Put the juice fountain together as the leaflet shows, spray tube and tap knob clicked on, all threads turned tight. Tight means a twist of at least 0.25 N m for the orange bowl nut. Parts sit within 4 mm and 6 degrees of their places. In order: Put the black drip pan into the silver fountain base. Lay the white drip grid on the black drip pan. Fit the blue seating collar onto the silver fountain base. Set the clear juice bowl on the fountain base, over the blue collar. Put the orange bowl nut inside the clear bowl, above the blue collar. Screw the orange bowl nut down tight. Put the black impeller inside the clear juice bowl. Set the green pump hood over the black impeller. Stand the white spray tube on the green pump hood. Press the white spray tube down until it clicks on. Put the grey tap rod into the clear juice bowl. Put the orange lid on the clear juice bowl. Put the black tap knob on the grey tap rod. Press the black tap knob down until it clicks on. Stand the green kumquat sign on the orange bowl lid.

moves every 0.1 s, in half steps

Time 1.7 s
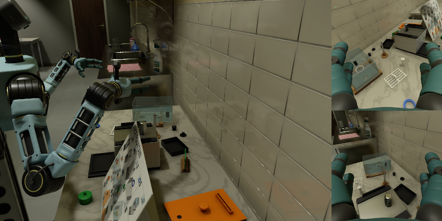C522 R466565480528507596596503471111t519434631i519566631m481566631r481434631e406619406 L392580609578517440438518424112t519566631i519434631m481434631r481566631e316616590

R498500499 L498498499
R498494499 L498494499
R498480499e500482500 L498480499e500482500
R499462497e500464500 L499462497e500464500
R499444497e503448499 L499444497e499448502
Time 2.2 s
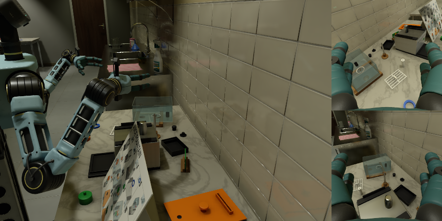C522 R466561480528507596596503471111t519434631i519566631m481566631r481434631e407616406 L392576609578517440438518424112t519566631i519434631m481434631r481566631e316613590

R497436497e505442498 L499438497e500442504
R496436498e507442499 L498436499e500442504
R498442499e503444499 L498442499e501444503
R498446499e500446500 L498446499e501448498
R499456497e490452502 L497456497e500452494
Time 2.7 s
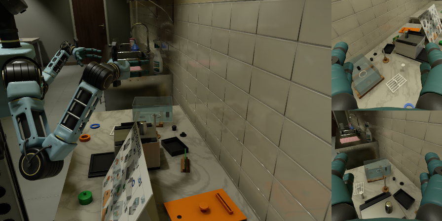C522 R466548480528507596596503471111t519434631i519566631m481566631r481434631e408604406 L392563609578517440438518424112t519566631i519434631m481434631r481566631e316601591

R499472497e490466504 L497472497e499466493
hold
L498496499
R498498499
hold
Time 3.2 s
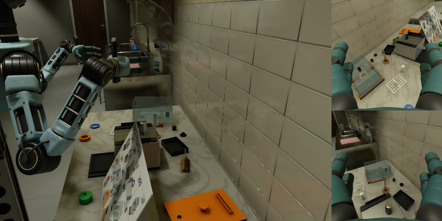C522 R466546480528507596596503471111t519434631i519566631m481566631r481434631e406600406 L392561609578517440438518424112t519566631i519434631m481434631r481566631e316597590

hold
hold
R503512499494504504500 L504504495500494506500
R511526500485510509500 L514512493501484513500
R520542504473518517500 L522522488500472526500
R526554505462524523500 L530528485501462535500
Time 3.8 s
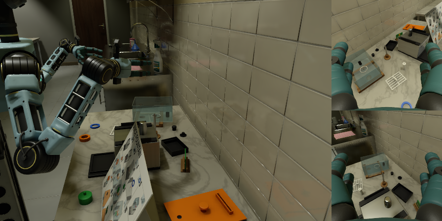C522 R469551481533518592594506465111t519434631i519566631m481566631r481434631e406598404 L395564608582525448444512418112t519566631i519434631m481434631r481566631e314597589

R527562507453528530500 L533532483499454543500
R526564506447532532500 L533532483500448548500
R523564507446534536500 L533530483501446550500
R519562506445536533500 L532528485501446550500
R517560505447534532500 L530528485501448548500
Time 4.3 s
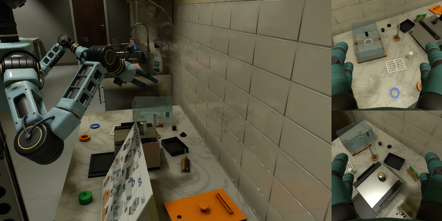C522 R474565483542558569581509442111t519434631i519566631m481566631r481434631e417581393 L402571605581554479476498403112t519566631i519434631m481434631r481566631e306593590

R515558506450532531500e570342469 L528526486500452546500
R513558499455530529500e563370494 L528524486499454543500
R514558493459530526500e564438529 L530524486500454541500e519416569
R513556495462526523500e561506556 L530526486500456541500e533404572
R509550499468520519500 L531530487500456541500e555404566
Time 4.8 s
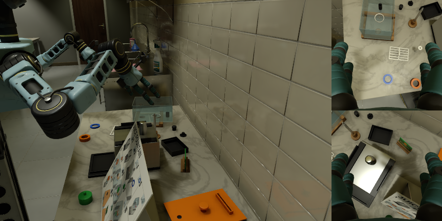C522 R477578482540583538566503425111t519434631i519566631m481566631r481434631e431561393 L409578603563577503510495401112t519566631i519434631m481434631r481566631e308577603

R505540504477512514500 L532530492501456539500e576432551
R501524503485506509500 L526526494501462533500e585470531
L520518493501472524500
L511510494
R496500500
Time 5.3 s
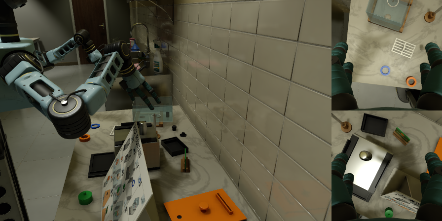C522 R478583483536588529563500422111t519434631i519566631m481566631r481434631e436565400 L414583602545588515532500405112t519566631i519434631m481434631r481566631e322570610

hold
hold
hold
hold
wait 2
R497498497 L494498498
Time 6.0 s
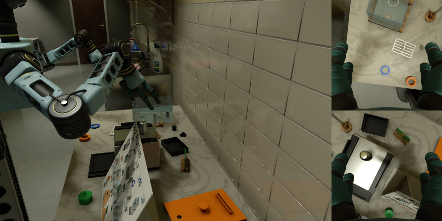C522 R478583483536588529563500422111t519434631i519566631m481566631r481434631e436565400 L414583602545588515532500405112t519566631i519434631m481434631r481566631e323570610

hold
hold
hold
hold
B504499501
B515497504
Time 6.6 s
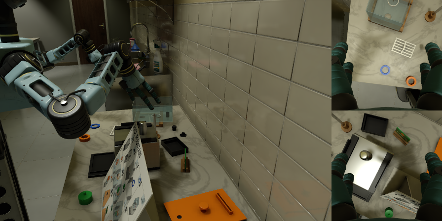C522 R478583483536588530563500422111t519434631i519566631m481566631r481434631e437565400 L413583602545588515532500405112t519566631i519434631m481434631r481566631e323570610

R500500500 B528495507
B538493510
B543492511
B543492511
B536494509
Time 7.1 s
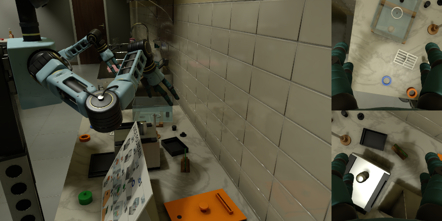C522 R498583495535589531565500424111t519434631i519566631m481566631r481434631e459565410 L429583611544588516535500406112t519566631i519434631m481434631r481566631e338570616

B523496506
B509498502
hold
hold
hold
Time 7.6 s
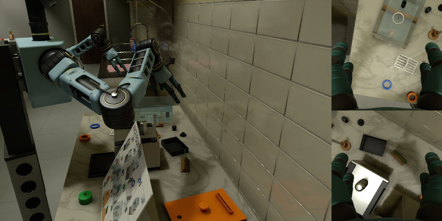C522 R502582497535588531566500425111t519434631i519566631m481566631r481434631e465564412 L432582613545588517536500407112t519566631i519434631m481434631r481566631e342570618

hold
hold
hold
hold
hold
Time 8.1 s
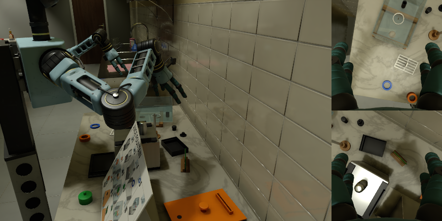C522 R503583498535588531566500425111t519434631i519566631m481566631r481434631e465565413 L433583613544588517536500407112t519566631i519434631m481434631r481566631e342570618

hold
hold
hold
hold
hold
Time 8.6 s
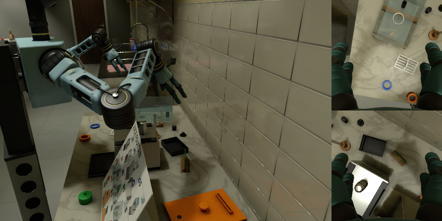C522 R503583498535588531566500425111t519434631i519566631m481566631r481434631e465565413 L433583613544588517536500407112t519566631i519434631m481434631r481566631e342570618

Re501474489
Re501450480
Re500438478
Re498440481
Re498444486
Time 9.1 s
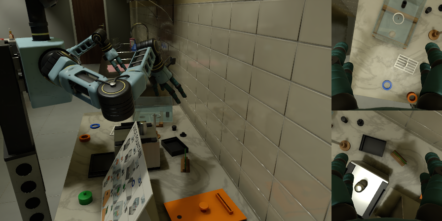C522 R503583498535588531566500425111t519434631i519566631m481566631r481434631e465556410 L433583613544588517536500407112t519566631i519434631m481434631r481566631e342570618

Re497452488
Re496462489
Re497466492
Re496468494 Le497496501
hold
